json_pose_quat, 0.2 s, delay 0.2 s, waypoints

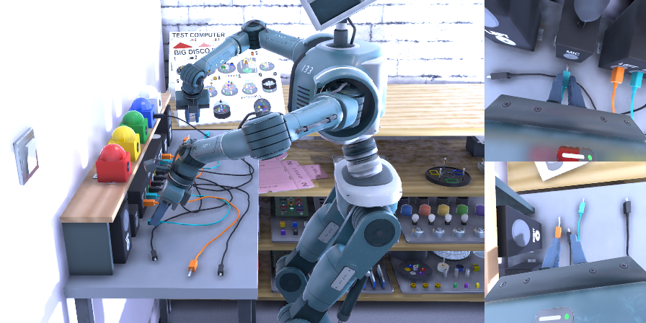R 472 -355 98, 8 -50 -86, -99 -15 0, 21. L 516 258 38, 51 0 -86, -1 -100 0, 12. Base. Camera 271 1647 780, 1 -92 -39, -100 -1 -1
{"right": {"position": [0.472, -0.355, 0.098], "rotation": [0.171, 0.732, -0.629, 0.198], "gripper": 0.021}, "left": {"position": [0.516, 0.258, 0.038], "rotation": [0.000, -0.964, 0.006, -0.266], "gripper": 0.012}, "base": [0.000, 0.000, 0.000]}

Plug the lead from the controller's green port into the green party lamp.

{"right": {"position": [0.467, -0.366, 0.059], "rotation": [0.187, 0.684, -0.681, 0.183]}, "left": {"position": [0.515, 0.259, 0.038], "rotation": [0.001, -0.964, 0.003, -0.266], "gripper": 0.000}}
